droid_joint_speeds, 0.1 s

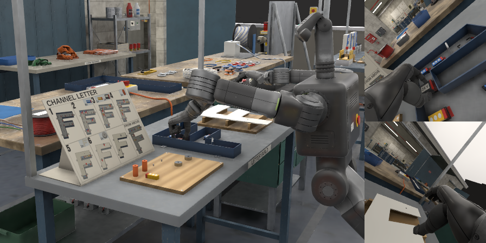R joints 68 88 -56 136 18 -70 81, 488 -395 160, 60 -22 -77, 72 -26 64, 86, tips 15 -4 124, 21 98 125, 4 97 125, -12 98 122, -28 98 106. L joints 113 23 -116 97 58 -60 87, 584 58 14, 8 -1 -100, -100 2 -8, 12, tips 14 -28 124, 16 -66 125, 6 -45 64, -10 -43 57, -22 -42 52. Torso joints 212. Base. Camera -292 1636 566, 46 -85 -25, -88 -48 1

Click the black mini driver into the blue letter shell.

[0.00, -0.01, 0.00, 0.00, 0.00, -0.01, -0.01, 0.10, 0.000, 0.000, 0.000, 0.000, 0.000, 0.000, 0.000, 0.000, 0.000, 0.000, 0.000, 0.000, 0.000, 0.000, 0.000, -0.08, -0.02, -0.01, -0.02, -0.09, 0.01, 0.06, 1.00, 0.000, 0.000, 0.000, 0.000, 0.000, 0.000, 0.000, -0.002, -0.015, 0.001, -0.009, -0.010, 0.000, 0.000, 0.000, -0.001, 0.000, 0.000, 0.00]
